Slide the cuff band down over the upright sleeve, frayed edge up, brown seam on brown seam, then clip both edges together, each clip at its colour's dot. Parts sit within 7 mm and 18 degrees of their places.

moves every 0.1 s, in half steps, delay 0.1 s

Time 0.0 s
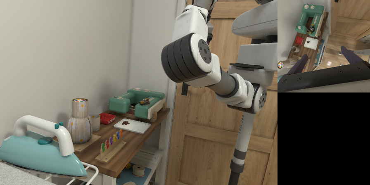C512 R551498450494585552600502508110e524502354

hold
R494506501
R483514503498500500500
R460532509496498499500
R434552515494496499500
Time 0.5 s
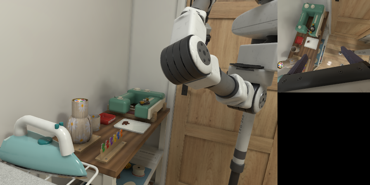C512 R548500451494586551600502508110e524503354

R415568520494494499500
R405576522494494499500
R401578521492494499500
R399580521492494499500
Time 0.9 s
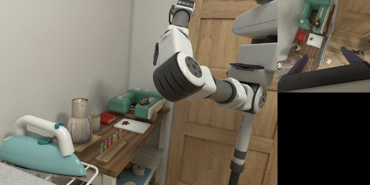C512 R527517455494589546599501512110e520515355

R399580523492492499500e481550515
R400580523492492499500e483542517
R403578521492494499500e485536518
R403576521494494499500e486530520
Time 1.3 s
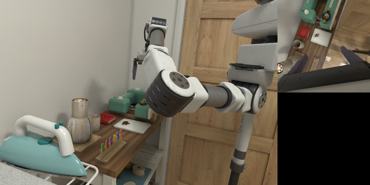C512 R509533460494591541599500516110e517523357

R405576522494494501500e483532525
R409576521492494501500
R415576522494494501500
R419578524494494499500
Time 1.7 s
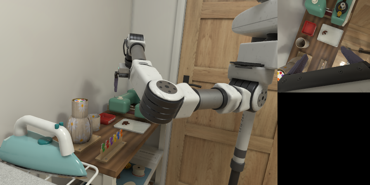C512 R488551465493593535598500520110e513531364

R422578525494494499500
R430578526496494501500
R443574524496496501500
R453568522
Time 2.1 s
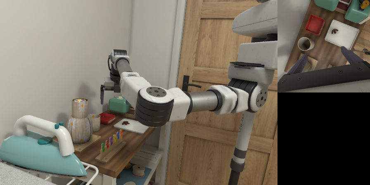C512 R475566469493595531597500523110e511535370

R468552519498498500500
R481532513
R491514506500498502500
hold
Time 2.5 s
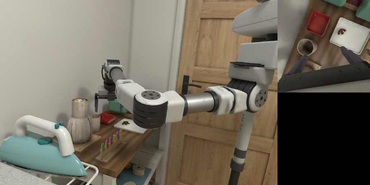C512 R469576473493595530597500524110e509539375

hold
R498500500500500500494
R490500500
R475504502500502500500
R451508503500504500500
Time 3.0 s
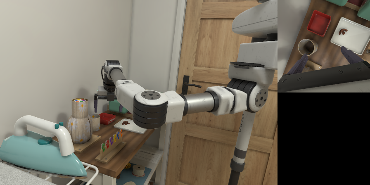C512 R467576473492595530597500524106e508539376

R432514506500506500500
R425524509500506500500
R431538512500504500492
R457554515
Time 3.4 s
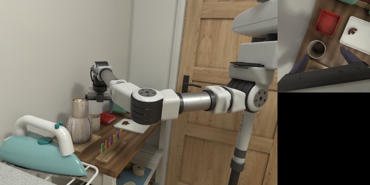C512 R453580474494595530598500520097e506539385

R481564515500502502492
R494564513
R498556510
R499540506
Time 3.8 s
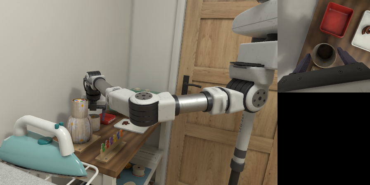C512 R449592477494595530598500519088e506543388

R500524502
R500510500
hold
hold
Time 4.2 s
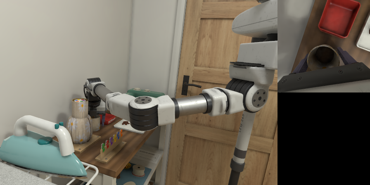C512 R449598478494595530598500519088e506546388

R500498500500500500478
hold
R500500500
hold
hold
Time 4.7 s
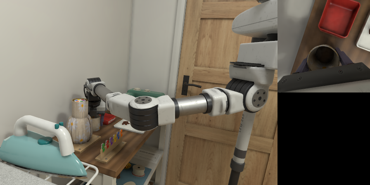C512 R449598478494595530598500519071e506546388

hold
R500500500500500500495
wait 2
R500490500
R500474500500498500500
R498444498500490500500
R497420493500476500500
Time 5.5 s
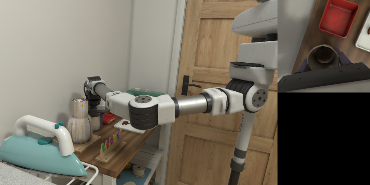C512 R449594478494595530598500521071e506543388

R496410487498454498500e495454493
R493410481496432497500e497452493
R492412476496422497500
R490412474496420497500
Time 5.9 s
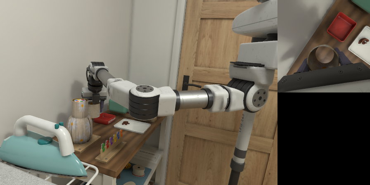C512 R448577475486596525587500550071e505536386

R493414472496420497500
R493414472499420496500
R493416472499420496500
R493422468499418496500
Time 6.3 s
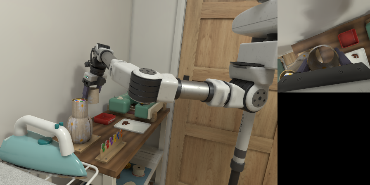C512 R446556468476597510537500593071e505519389

R493436458499418496500
R493450448501420496500e507450505
R491468435501420496500e512454490
R491482427501420496500e515452482
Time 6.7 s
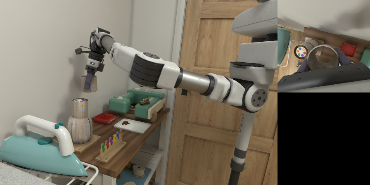C512 R444543459478597495478500598071e507509390

R489496423503422496500e512468476
R490506419503426496500
R492516428503440496500
R494524440500458498500
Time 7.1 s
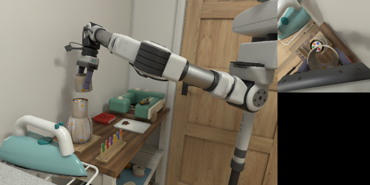C512 R442542444485598487434500575071e509505386

R495522460500480500500
R498516479500494500500
hold
R500502500
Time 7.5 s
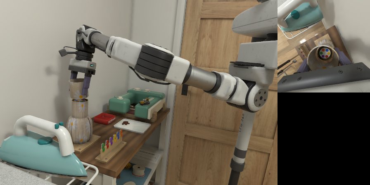C512 R441547435488598485420500560071e509507380

hold
hold
R498504502
R497508504498500502500
R499510504
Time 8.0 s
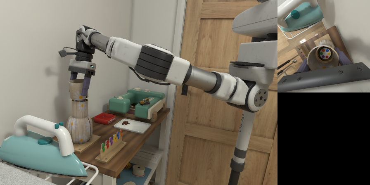C512 R441548435488598484420500561071e509507381

R500510502
R500508500
R502508500
R502508502498500502500
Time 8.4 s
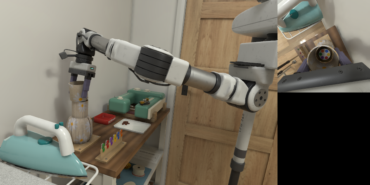C512 R441549435488598483420500561071e509508381

R502508502497500504500
R503510505493500505500
R502512502491500506500
R500514502490500508500
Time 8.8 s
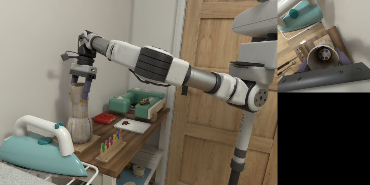C512 R442551436486597481420500561071e509508381

R500514500490500508500
R500510502493500505500
hold
R500500500
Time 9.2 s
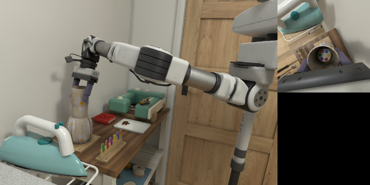C512 R442554436481595474420500561070e509508381

hold
hold
R500508500
R500518500
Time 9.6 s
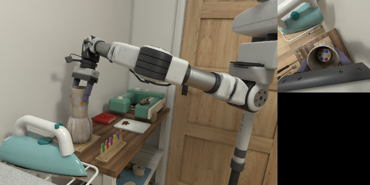C512 R442554436481595474421500561070e509508381

R500532500
R500544500
R500548500
R498544500
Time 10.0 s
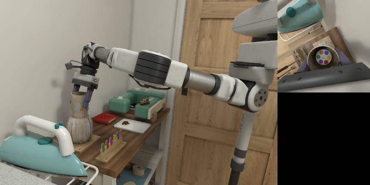C512 R442563436481595474420500561071e508512380

R500532500
R500520500500500500519
R500508500
R500504500
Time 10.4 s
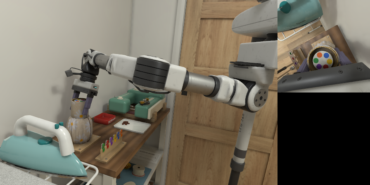C512 R442567436481595474421500561071e508514380

hold
hold
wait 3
R506498509
R517496521
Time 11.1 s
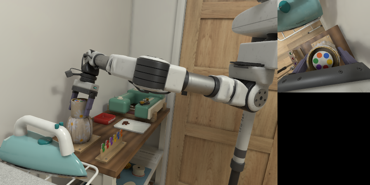C512 R442568436481595474420500561090e508514380

R531492542
R545488557
R560488561498498502500e499480528
R571492549495494503460e504468521
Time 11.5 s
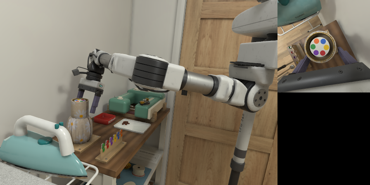C512 R448566444481595474421500561090e507513383

R582504504491488506460e512468490
R589514459484482509460e517474460
R591522431482480511500e519484451
R588526426480478511460
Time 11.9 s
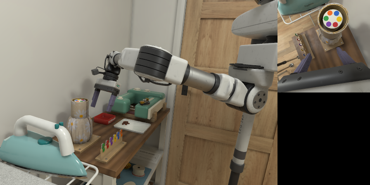C512 R465567446478591466416500554076e509507382

R577536434482480509462e515484470
R560544448485484505500e512474490
R534552467487488504500e501490506
R512554488491492503500
